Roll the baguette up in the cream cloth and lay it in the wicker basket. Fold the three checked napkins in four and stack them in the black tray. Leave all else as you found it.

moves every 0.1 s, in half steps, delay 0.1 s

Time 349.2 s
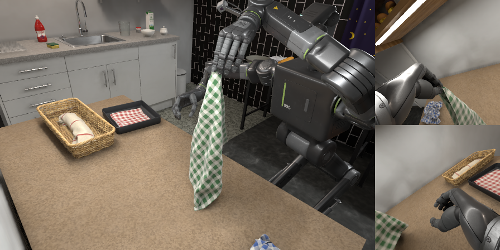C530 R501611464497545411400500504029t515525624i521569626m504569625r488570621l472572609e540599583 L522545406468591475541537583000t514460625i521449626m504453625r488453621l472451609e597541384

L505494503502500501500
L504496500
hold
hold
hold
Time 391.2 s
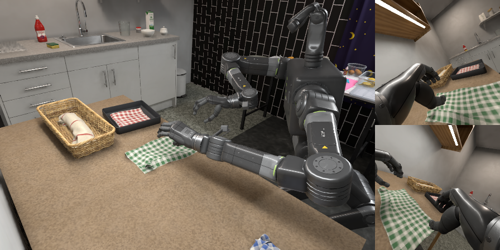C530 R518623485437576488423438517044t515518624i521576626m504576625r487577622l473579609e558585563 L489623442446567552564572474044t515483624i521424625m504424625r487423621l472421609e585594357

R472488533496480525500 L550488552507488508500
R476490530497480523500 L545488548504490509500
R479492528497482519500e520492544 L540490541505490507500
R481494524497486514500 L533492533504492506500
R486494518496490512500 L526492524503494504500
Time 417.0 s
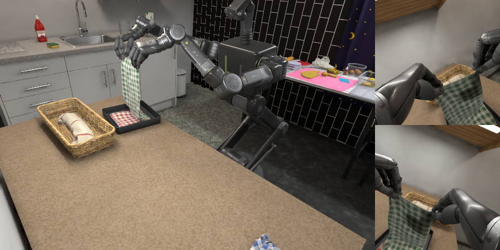C530 R425576539493586450429461442000t515538626i522551626m503550626r487547622l473549609e468566650 L445575511451587511579539548000t517464626i521451625m504450626r487453622l472451609e547592496

R478522482 L476524481
R476522481 L477522479
R476522481 L479522480
R476522481 L478522482
R478522482 L478522482
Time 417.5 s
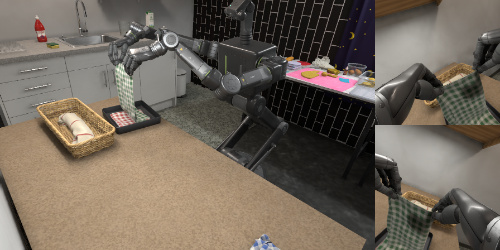C530 R419582534493586450429461442000t515538626i522551626m503550626r487547622l473549609e466569644 L438582506451587511579539548000t517464626i521451625m504450626r487453622l472451609e546594498

R478522482 L476522481
R478522482 L476522481499500502500
R476522481 L478522482e498490504
R476522481498500504500 L478522482e502484501
R478524482 L479522480498500504500e499486502
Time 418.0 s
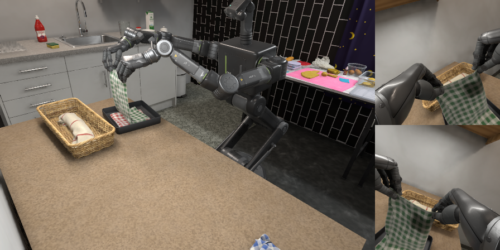C530 R412588529493586450429461442000t515538626i522551626m503550626r487547622l473549609e465572638 L431588502451587510579539547000t517464626i521451625m504450626r487453622l472451609e544593500

R478524482498500504500 L478524482t499485495i499508497m500506497e496492507
R478524482 L478524482498500504500t499487496i499507498m500505498e495488506
R478522482498500504500 L478524482498498504500e495484506
R478522482498500504500 L478522482498500504500e495480511
R478522482498500504500 L480522483498500504500e490482515
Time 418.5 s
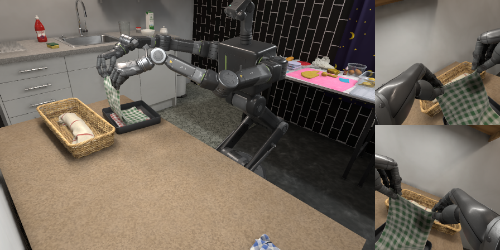C530 R406594525492586449430459442000t515538626i522551626m503550626r487547622l473549609e464575632 L425595497449586509578541547000t516464626i522451625m503451627r487453622l472451609e544590500

R478522482498500504500 L479522480498500504500t499486495m501505497e487482520
R478524482498500504500 L478524482498500504500t499487496e485484528
R477524484498502504500 L478524482498500504500e480482535
R480520483496502503500 L480518485498500504500m501505498e478482543
R484516487 L487516486e479486545
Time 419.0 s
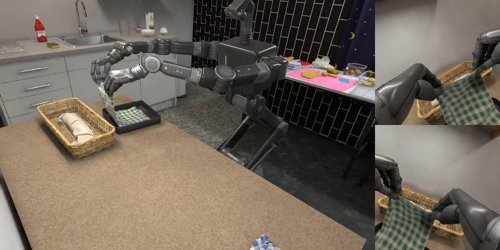C530 R399601520490584447431456443000t515538626i522551626m503550626r487547622l473549609e464580625 L418601493447584508577544546000t516464626i521451625m503451626r487453622l472451609e541585505

R489510490498500504500 L491510491e480486548
R495506493 L496506494499498502500e483486541
R500502496 L502502496e491492527
Le496496512
hold
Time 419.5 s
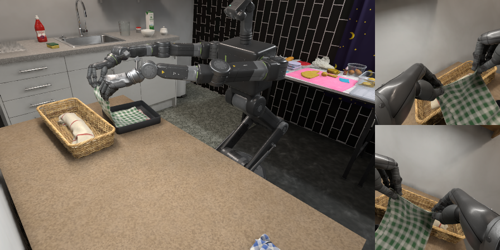C530 R396604518488584446432454443000t515538626i522551626m503550626r487547622l473549609e465582620 L415604490446584507576545546000t516464626i521451625m504451627r487453622l472451609e537582514

hold
hold
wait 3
R505496503
hold
hold
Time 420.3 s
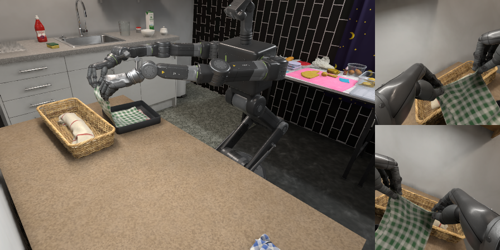C530 R396604518488584446431454443000t515538626i522551626m503550626r487547622l473549609e465582620 L415604490446584507576545546000t516464626i521451625m504451627r487453622l472451609e537582514

R504496500
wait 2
R509498505 L510492503499500502500
R516500508 L519498507e521512450
R524504515500500500500 L528508515e534512430
R530508516 L536518518t500485495e536510431
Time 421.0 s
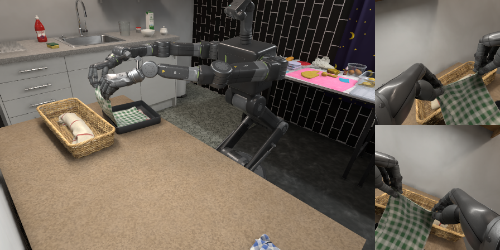C530 R397605519488584446431454443000t515538626i522551626m503550626r487547622l473549609e465582622 L416604491445583506576546546000t516464626i521451625m504451627r487453622l472451609e538583510

R535512520 L538516522t500484495i499507497
R536514521e498496539 L540516523t500482494i499508497m500506497
R536514523 L538514522t500480493i499509496
R538514522 L538516522t500482494i499508497
R538518522501500498500 L536516521t500484495i498508497
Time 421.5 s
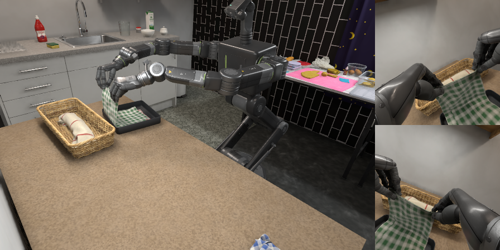C530 R404608524488583446431454444000t515538626i522551626m503550626r487547622l473549609e464581632 L424608496445583506576546546000t517463626i522451625m503451627r487453622l472451609e547586495

R536518523t501514496 L536518523t499487496i498507497m501505497
R534518522t501513496 L534518522
R534518522 L534520522
R535520520 L535522520
R532520521 L532520521e517512484
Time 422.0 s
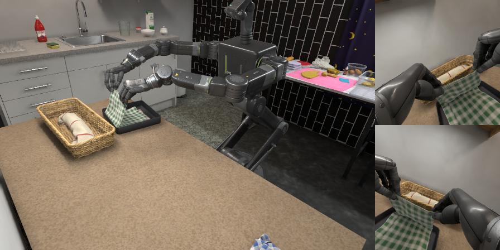C530 R412613529488584446431455444000t515539626i522551626m503550626r487547622l473549609e464584641 L432614502445583507576546546000t516464626i521452625m503451626r487453622l472451609e553591488

R533522519 L533522519e516514486
R532522521 L532522521e515524488
R533522519 L531524518e516532490
R531524518 L530524520
R529524517 L531524518
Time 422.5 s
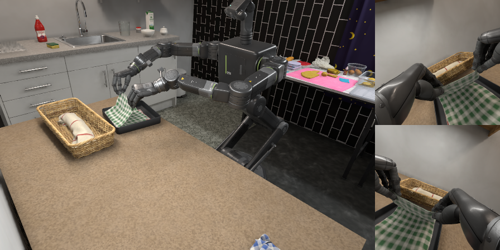C530 R420619534488584446431455444000t515539626i522551626m503550626r487547622l473549609e465588649 L439620507445583507576546546000t516464626i521452625m503451626r487453622l472451609e558596485

R530526520 L531526518
R527524518 L528522516
R524518515 L522520514
R518514509 L518514509
R512510506 L512510506
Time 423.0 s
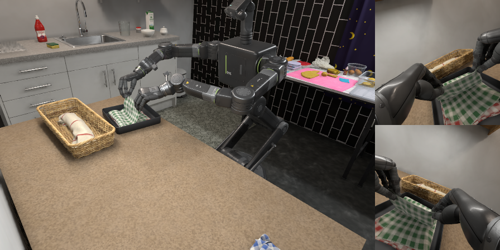C530 R425625539488584446431454444000t515539626i522551626m503550626r487547622l473549609e467593654 L445626511445583507576546546000t516464626i521452625m503451626r487453622l472451609e561602483

R507504504 L509504505
Re500494500
hold
hold
hold
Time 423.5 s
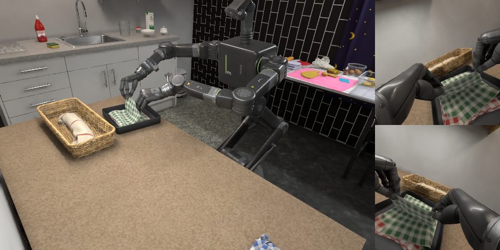C530 R426627539489584447431455444000t515539626i522551626m503550626r487547622l473549609e468593656 L446627512445583507576546546000t516464626i521452625m503451626r487453622l472451609e562603483

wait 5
R501498498 L503498499
hold
hold
hold
R505500503 L505500503
R509502505 L509504505
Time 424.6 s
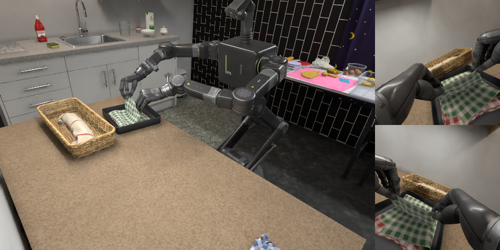C530 R426627539489584447431455444000t515539626i522551626m503550626r487547622l473549609e467593655 L446627512445583507576546546000t516464626i521452625m503451626r487453622l472451609e562603483

R512508508499498502500 L512508508
R513512509 L513512509
R514516512 L514514512
R514516512499498502500 L514516512499498502500
R514518512 L515516510
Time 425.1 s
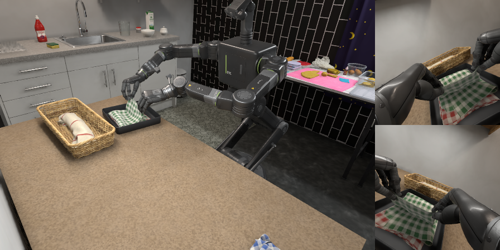C530 R428629541489583446432454443000t515539626i522551626m503550626r487547622l473549609e468595658 L448630514445583507576546546000t516464626i521452625m503451626r487453622l472451609e563605483

R515516510497498501500 L514518512
R515518510 L515518510499498502500e503510499
R513518509499498502500 L515518510e502512501
R511516510 L513516509e504512502
R510512507499500502500 L510512507
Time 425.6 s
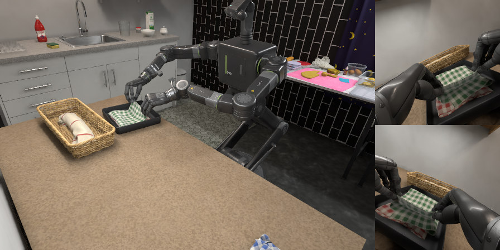C530 R431635544489583445433453443000t515539626i522551626m503550626r487547622l473549609e470599661 L451635517444583505574547547000t516464626i521452625m503451626r487453622l472451609e564609483

R508510506499500502500 L508510506499500502500
R505508503 L507506504
hold
hold
L503498499
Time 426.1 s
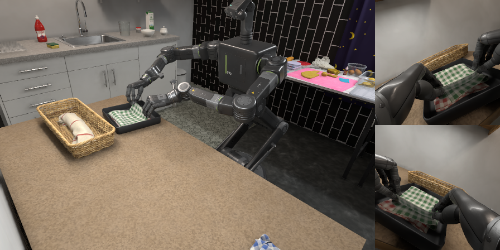C530 R432637545488582444434452443000t515539626i522551626m503550626r487547622l473549609e471600662 L452637518443582505574548547000t516464626i521452625m503451626r487453622l472451609e565611483

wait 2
Rt501511497i499494498m501498499r500501500l499502500 Lt499488496i499503499m501503498r500499500l500499500
Rt501502498i499505500m501506499r500508500l499507500 Lt499497498i500495501m501494499r500492500l499493501
Rt500491498i499512500m500514500r499517500l500514501 Lt499506499i500485501m501485499r499480502l499483501
Rt500488499i499512499m500512500r500514500l500517500 Lt499509499i500482501r500485500l500481500
Rt500488500i500513499m500511500r501508499l500511500 Lt499510500i500485499m500488500r501493499l501488499
Rt500494500i500508499r501506500l501507499 Lr501495499l501495499
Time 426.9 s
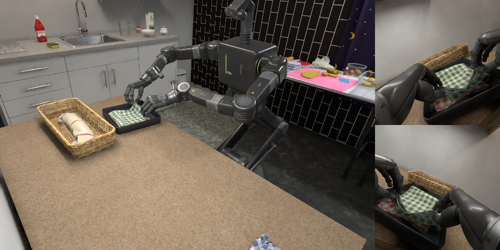C530 R432637545488582444434452443013t515532624i521559626m504561626r487561622l472562610e471600662 L452637518444582505574548547014t515468625i521440626m504439625r487437623l471436610e565611483

Ri500504500r500505500 Lt500502500
Rl500502500
hold
Li500501500
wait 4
R504496500
R506496501 L504496502
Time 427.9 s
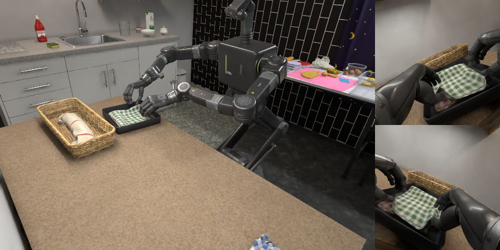C530 R432637545488582444434452443026t515526624i521567625m504567625r487568621l472570609e471600662 L453637518444582505574548547026t515474625i521433625m504433625r488432622l472431609e565611483

R509494505 L507494504
R512492508 L512492506
R515488510 L516488508
R519484512 L519482512
R520476513 L520474513
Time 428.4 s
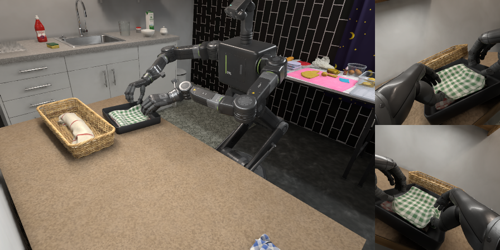C530 R434636546488582444434452443026t515526624i521567625m504567625r487568621l472570609e472600664 L455636519444582505574548547026t515474625i521433625m504433625r488432622l472431609e566611483

R518466514 L521466511
R512454515 L520456506e501476489
R507442517 L521444499e501466485
R500436518 L518436491e504462484
R496434516 L518434487e506464485
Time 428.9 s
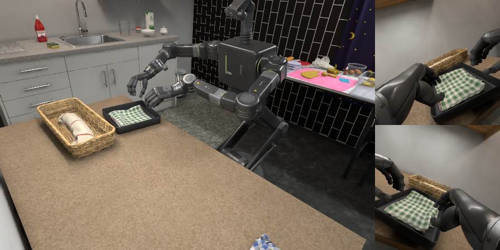C530 R437626550488582444434452443026t515526624i521567625m504567625r487568621l472570609e473595668 L459626521443582505574548547026t515474625i521433625m504432625r488432622l472431609e566607481

R494440515 L514440487e505466487
R495452511 L511452488
R496470507 L508470493
R498484504 L506484496
R502494501
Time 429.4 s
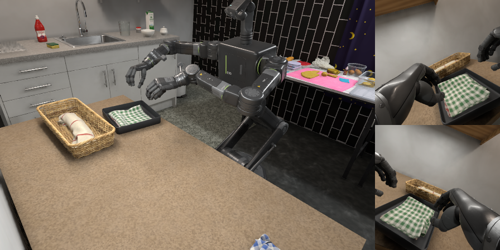C530 R435615553488582444434452443026t515526624i521567625m504567625r487568621l472570609e473589671 L461615518444582505574548547026t515474625i521433625m504432625r488432622l472431609e568600477

hold
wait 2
R507496499497502496500t500498500i500502500m500502500r500502500l500502500 L512498490500496500500t500502500i500497500m500498500r500498500l500497500
R513496497493504492500e501496503 L522496480499492497500t500507500i500493500m500493500r500493500l500492500
R518494496489506490500 L538494466498488495500i500493500
R521494495489508487500 L547494457496486494500
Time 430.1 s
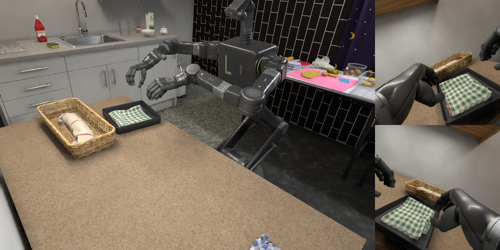C530 R436615553489581443432452445029t515525624i521569625m504569625r487569621l472571609e474589672 L463615516444583503573548549032t515476625i521430625m504430625r488429622l472427609e569600477

R525494495486512484500 L555494450497484492500e537486476
R528492494485512481500 L557494446497482492500e540484475
R528494494485512481500 L559492442497482492500e541484476
R528494494485512481500 L560496445497482492500e540488478
R528494494482512482500 L561494443497482492500e542488479
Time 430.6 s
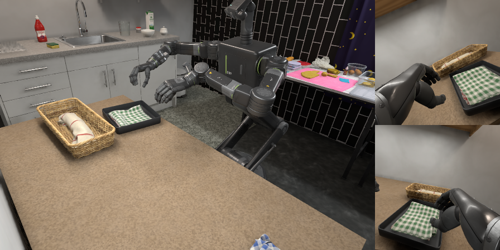C530 R441613552495575435421457457030t515525624i521569625m504569625r487570621l472572609e474591672 L476614504449586494569545557040t515481624i521426625m504426625r488425622l472423609e578597471

R528494494482512482500 L560494445496482491500e541486481
R528492494485512481500 L559494442496482491500e542486483
R529492492485512481500 L558494444496482491500
R529494492485510481500 L559494442497480492500
R529496492484510483500 L559494442497480492500
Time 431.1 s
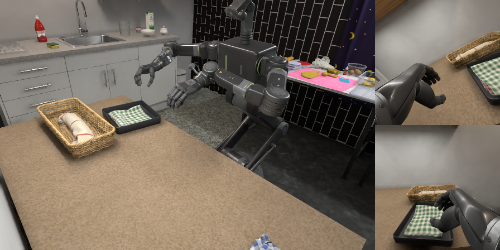C530 R448612550499566425411465471030t515524624i521569625m504569625r487570621l472572609e474594672 L490613490457589484562542566040t515481624i521426625m504426625r488425622l472423609e589594466

R526494493485512481500 L560494445498482490500
R528494494483512480500 L560496445497482489500e547484488
R528492494483512480500 L558494444496482491500
R528494494484512483500 L559494442496480491500
R528494494484512483500 L558494444497482492500
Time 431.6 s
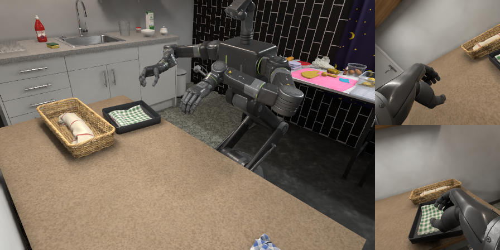C530 R454610548501555417404478484030t515524624i521569625m504569625r487570621l472572609e474598670 L505612476467591476554539574040t515481624i521426625m504426625r488425622l472423609e600591463

R528494494485512481500 L558494444497482492500
R530494493483512480500 L558494444497482492500
R528494494484512483500 L557494446496482491500e542486497
R526496493486510484500 L552494450497482492500
R521494495489508486500 L544494458496484494500
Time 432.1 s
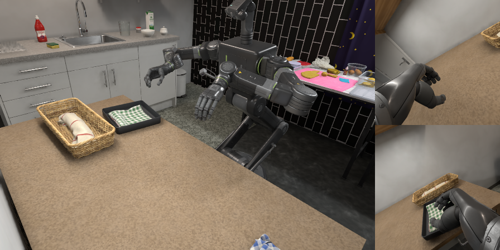C530 R461609546499543410400492497030t515524624i521569625m504569625r487570621l472572609e473603666 L519611462478593469545538581040t515481624i521426625m504426625r488425622l472423609e612590462

R515496497492506489500 L532496469498490495500
R512496499495504493500 L522496480497494496500
L514498491
R504498500498500499500 L506498496500498500500
L502498501
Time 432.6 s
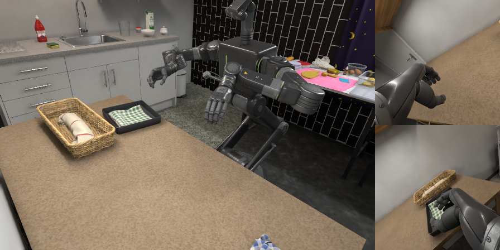C530 R464608545498538407400500502030t515524624i521569625m504569625r487570621l472572609e473606664 L527611454484593466539538584040t515481624i521426625m504426625r488425622l472423609e617589462

hold
hold
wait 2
R501498503 L500498504
hold
hold
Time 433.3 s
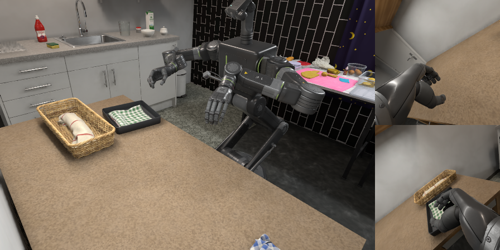C530 R464608545498537407400500502030t515524624i521569625m504569625r487570621l472572609e473606664 L527611454484593467539537584040t515481624i521426625m504426625r488425622l472423609e617589462

hold
hold
B501504499
B502511498
B503520497
B504529495
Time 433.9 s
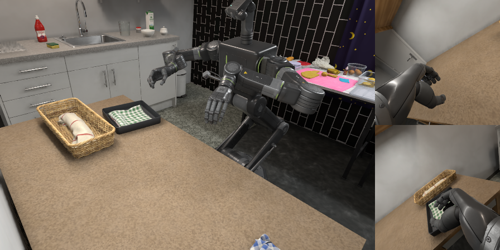C530 R464608544498537407400500502030t515524624i521569625m504569625r487570621l472572609e474606662 L526611454484593466539537584040t515481624i521426625m504426625r488425622l472423609e617589460

L505500494 B505537494
B506544492
B507550491
B508556490
B509561490
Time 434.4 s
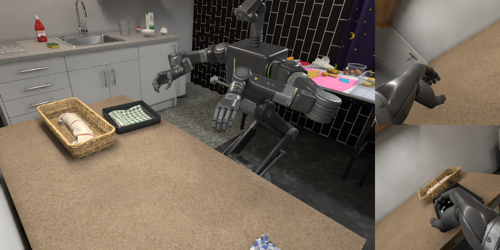C530 R473608529496537407400500504030t515524624i521569625m504569625r487570621l472572609e485606647 L533611437483593467541537583040t515481624i521426625m504426625r488425622l472423609e624589442

B510565489
B511568488
B511570487
B511570488
B511571488
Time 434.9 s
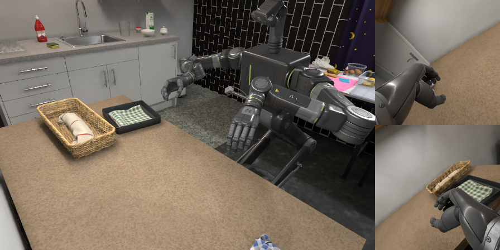C530 R487608503492537408400500509030t515524624i521569625m504569625r487570621l472572609e504606621 L542611408482593468545537581040t515481624i521426625m504426625r488425622l472423609e633589410

R501498503 B511570488
B510567488
B509564489
B509561489
B509556490
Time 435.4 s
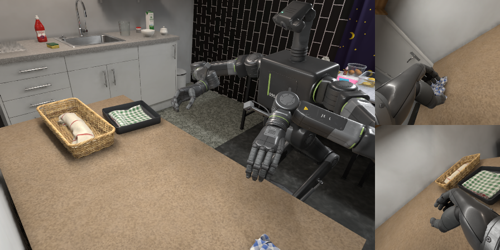C530 R500609475488537408401500513030t515524624i521569625m504569625r487570621l472572609e522606593 L551611378480593469548537579040t515481624i521426625m504426625r488425622l472423609e642589376

B508550491
B506543493
B505536494
B504528495
B503520496
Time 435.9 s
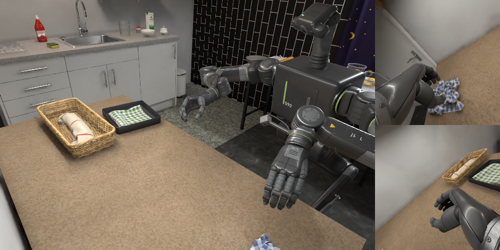C530 R508608455485538408401500516030t515524624i521569625m504569625r487570621l472572609e534606573 L557611357479593469550537578040t515481624i521426625m504426625r488425622l472423609e647589352

B502512498
hold
hold
hold
hold
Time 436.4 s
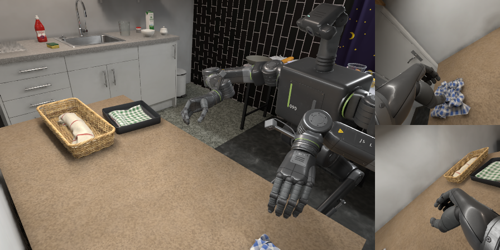C530 R510609451485537409401500517030t515524624i521569625m504569625r487570621l472572609e536606568 L558611352479593469551537578040t515481624i521426625m504426625r488425622l472423609e648589347

hold
hold
hold
hold
L500504500501500498500
L498512499502498496500
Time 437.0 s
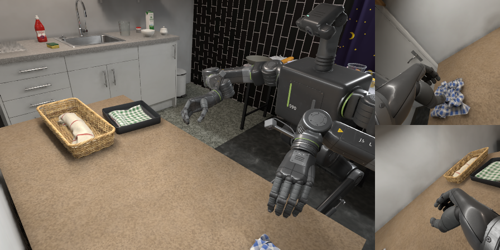C530 R510608451485537409401500517030t515524624i521569625m504569625r487570621l472572609e536606568 L558611352479593469551537578040t515481624i521426625m504426625r488425622l472423609e648589347

L496524495504498493500
L494530495506496492500
L492536494507496490500
L491538495505496489500
L494538495505496489500
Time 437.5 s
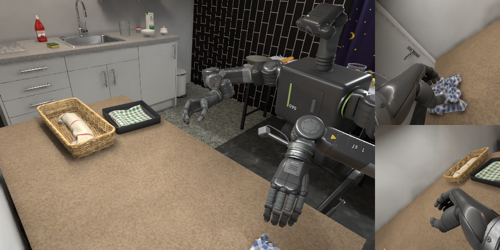C530 R510608451485537409401500517030t515524624i521569625m504569625r487570621l472572609e536606568 L556618351486595473551530580040t515481624i521426625m504426625r488425622l472423609e646590347

L494540495505496489500
L496540495507496490500
L496540495508496488500
L496540495507496490500
L495540497505496489500e482506504
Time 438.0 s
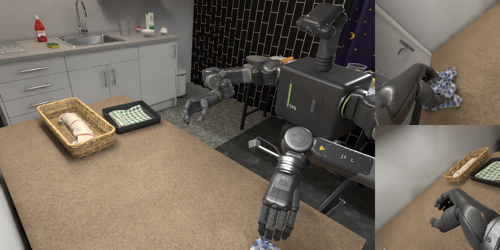C530 R510608451485537409401500517030t515524624i521569625m504569625r487570621l472572609e536606568 L555629350496598479551520584040t515481624i521426625m504426625r488425622l472423609e642594348

L497540496505496491500
L497538496505494491500
L499536497505496491500
L498530499504496493500
L499522497503498495500
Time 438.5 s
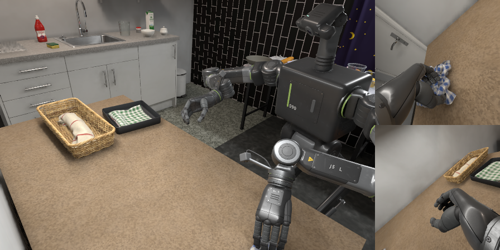C530 R509609451485537409401500517030t515524624i521569625m504569625r487570621l472572609e536606568 L554639349505598483549513586040t515481624i521426625m504426625r488425622l472423609e638596349

L500514500502498496500
hold
hold
L502498501
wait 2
Lt500493500i500505500m500505500r500505500l501505500
L502500501
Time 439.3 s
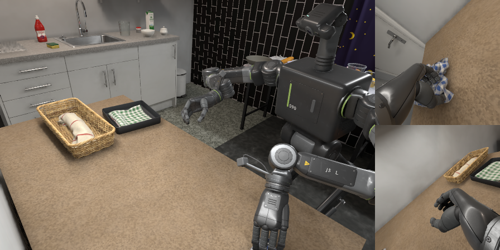C530 R510608451485537409401500517030t515524624i521569625m504569625r487570621l472572609e536606568 L554642349507598484548511587040t515481624i521426625m504426625r488425622l472423609e637598350

Lt500494500i500505500m500505500r500505500l500505500
Lt500495500i500505500m500505500r500506500l500505500
Lt500496500i500505500m500505500l500505500
Lt500496500i500505500m500505500r500506500l500505500
Lt500496500i500505500m500505500r500506500l500505500
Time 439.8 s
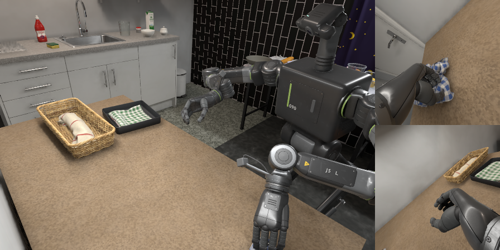C530 R509608451485537409401500517030t515524624i521569625m504569625r487570621l472572609e536606568 L554642349507598484548511587023t515472625i521434625m504434625r488434622l472431609e637598350

Lt500496500i500505500m500505500r500506500l500505500
Lt500495500i500505500m500506500r500506500l500505500
Lt500495500i500506500m500506500r500506500l500505500
Lt500495500i500506500m500506500r500506500l500505500
Lt500495500i500506500m500506500r500506500l500505500
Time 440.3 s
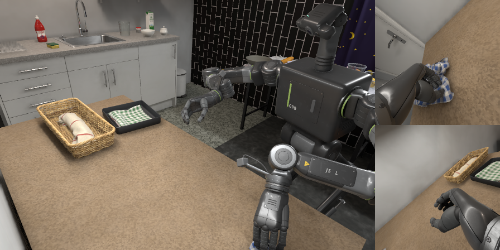C530 R510608451485537409401500517030t515524624i521569625m504569625r487570621l472572609e536606568 L554642349507598484548511587008t515465625i521442626m504442626r488443622l472439609e637598350

Lt500495500i500506500m500506500r500506500l500506500
Lt500494499i500506499m500506499r500506499l500506500
Lt500494499i500507498m500506499l501506500
Lt500494500l501505500
Lr500501500
